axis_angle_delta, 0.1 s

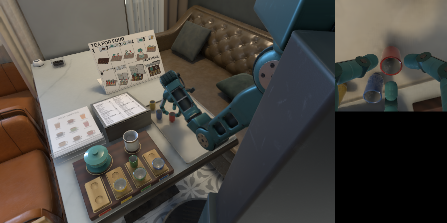R 425 246 74, 0 0 -100, -99 17 0, 40, tips 0 -28 153, 24 14 153, -24 14 152. Base. Camera -259 191 726, 72 8 -69, 13 -99 2

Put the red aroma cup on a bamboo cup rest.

position: 0.0 0.1 -2.1; gripper: 3.9; thumb: 0.0 0.1 0.0; index: 0.0 0.0 0.0; middle: 0.0 -0.1 0.0
base: 0.0 0.0 0.0
